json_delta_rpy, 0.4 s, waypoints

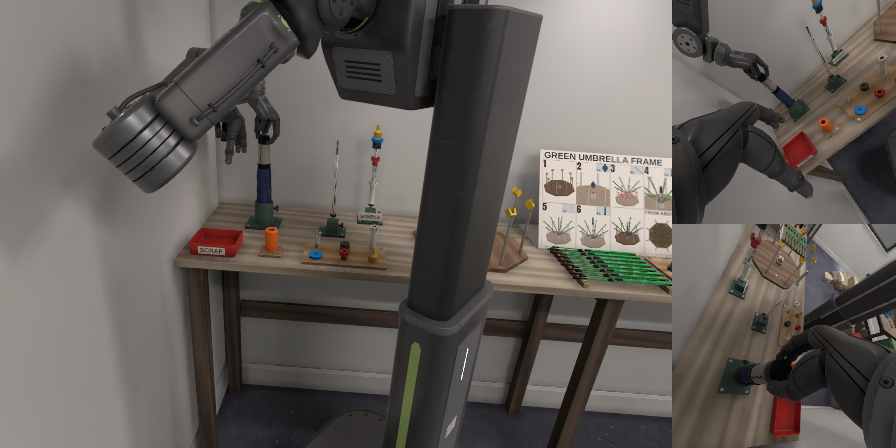R 552 -131 266, 21 6 -98, -96 -20 -22, 27, tips 13 19 104, 20 59 105, 6 59 105, -8 36 47, -19 35 43. L 356 131 302, 0 0 -100, -58 81 0, 81, tips 13 11 103, 20 -89 104, 5 -90 105, -8 -34 55, -18 -33 50. Base. Camera -380 720 545, 56 -73 -39, -77 -63 6

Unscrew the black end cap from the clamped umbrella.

{"right": {"position": {"x": 0.9, "y": 0.2, "z": 0.2}, "rotation": {"roll": -0.8, "pitch": -0.1, "yaw": 4.4}, "grip": 0.17, "thumb": {"thumb_x": -0.2, "thumb_y": 18.4, "thumb_z": -5.0}, "index": {"index_x": -0.9, "index_y": -7.8, "index_z": -2.0}, "middle": {"middle_x": -1.0, "middle_y": -8.2, "middle_z": -2.7}, "ring": {"ring_x": -0.1, "ring_y": -1.2, "ring_z": 1.2}, "little": {"little_x": 0.5, "little_y": -0.9, "little_z": 0.8}}, "left": {"position": {"x": 0.3, "y": -0.2, "z": -0.3}, "rotation": {"roll": 0.2, "pitch": -0.6, "yaw": -0.3}, "thumb": {"thumb_x": -0.1, "thumb_y": -0.3, "thumb_z": 0.1}, "index": {"index_x": 0.1, "index_y": -0.1, "index_z": 0.0}, "middle": {"middle_x": 0.1, "middle_y": 0.0, "middle_z": 0.0}, "ring": {"ring_x": 0.0, "ring_y": 0.0, "ring_z": 0.8}, "little": {"little_x": 0.5, "little_y": 0.0, "little_z": 0.8}}, "base": {"forward": 0.6, "left": -0.1, "turn_left": 0.0}}
